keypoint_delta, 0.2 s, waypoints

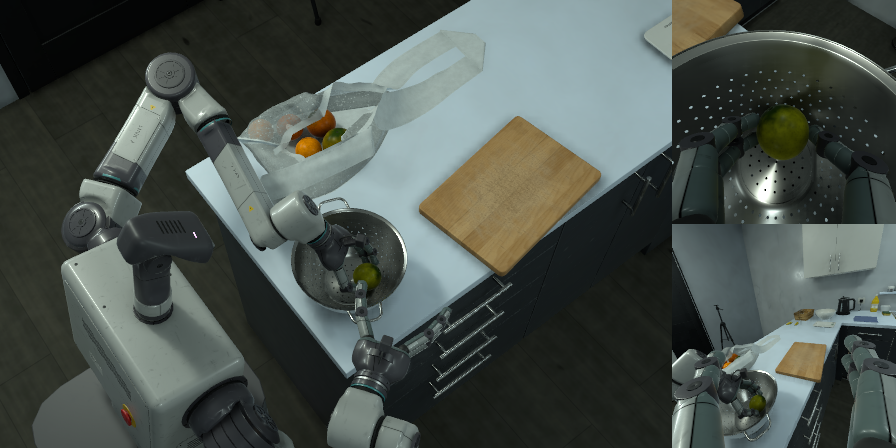R 62 1348 644, 36 7 93, 93 6 -36, 126, tips 0 -75 146, 12 74 147, -12 74 147. L 0 1642 853, 55 82 -14, -25 1 -97, 50, tips 0 34 145, 12 -34 146, -12 -34 147. Camera 1722, -3 86 51, 100 4 0

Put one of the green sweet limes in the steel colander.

R500500500500500500500500500 L501518500504501513497501486t500489498i500508499m500508499
